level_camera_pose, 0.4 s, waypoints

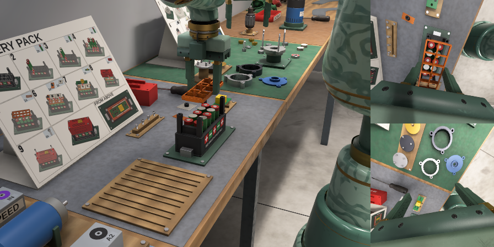R 193 263 1294, 0 100 0, 98 0 20, 110. L 41 329 901, 1 100 1, 90 0 -43, 52. Base. Camera 467, 0 42 91, 100 0 0
R548566573500600500598500520110 L510582475501600501590500457052 B500500500

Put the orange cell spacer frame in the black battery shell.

R548566574500600500598500521110 L509588475500600500590500457048
